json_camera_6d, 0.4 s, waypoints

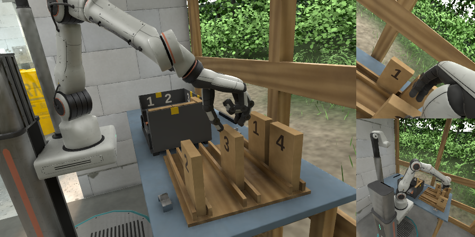R 158 11 676, 26 90 35, 94 -32 13, 43, tips 21 35 177, 33 98 178, 9 99 178, -14 57 94, -30 56 84. Base. Camera 475, -11 -94 -32
{"arm": {"position": [0.158, 0.011, 0.676], "rotation": [-0.228, -0.293, 0.928, 0.937, -0.324, 0.127], "gripper": 0.043, "thumb": [0.021, 0.035, 0.177], "index": [0.033, 0.098, 0.178], "middle": [0.009, 0.099, 0.178], "ring": [-0.014, 0.057, 0.094], "little": [-0.030, 0.056, 0.084]}, "base": [0.000, 0.000, 0.000]}

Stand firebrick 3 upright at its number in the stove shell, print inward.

{"arm": {"position": [0.163, 0.037, 0.686], "rotation": [-0.228, -0.294, 0.928, 0.937, -0.325, 0.127], "gripper": 0.030, "thumb": [0.021, 0.041, 0.177], "index": [0.033, 0.091, 0.178], "middle": [0.009, 0.093, 0.178], "ring": [-0.015, 0.057, 0.094], "little": [-0.030, 0.056, 0.084]}, "base": [0.000, 0.000, 0.000]}
